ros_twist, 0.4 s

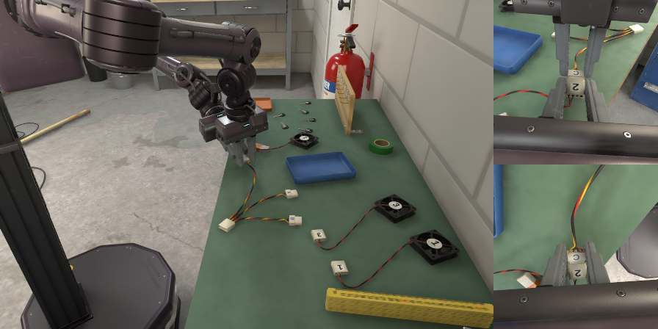R 384 -394 40, 9 3 -100, -99 12 -9, 22. L 389 -353 42, -7 -91 -41, -99 13 -10, 22. Camera -35 -1025 491, 47 71 -52, 82 -57 -3

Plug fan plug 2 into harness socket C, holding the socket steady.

right_twist: {linear: {x: 0.000, y: 0.000, z: 0.000}, angular: {x: 0.00, y: 0.00, z: 0.01}}
right_gripper: {position: 0.000}
left_twist: {linear: {x: 0.000, y: -0.006, z: -0.001}, angular: {x: 0.00, y: 0.00, z: -0.01}}
left_gripper: {position: 0.000}
